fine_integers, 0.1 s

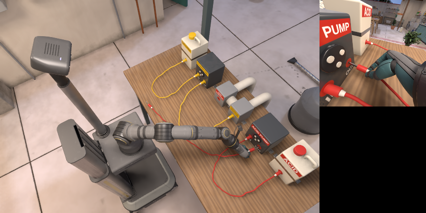R 592 -379 913, 58 -7 -81, -12 -99 0, 0, tips 13 28 106, 14 44 106, 6 37 56. Base. Camera 91 -540 2106, 17 48 -86, 87 -48 -10
59155,-37880,91296,29436,-1757,9585,33,1284,2798,10570,1373,4437,10582,561,3744,5557,0,0,0

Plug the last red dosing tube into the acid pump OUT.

59868,-38203,91351,29631,-1265,9517,0,1313,3767,10324,1498,3707,10339,563,3744,5482,11,3,0
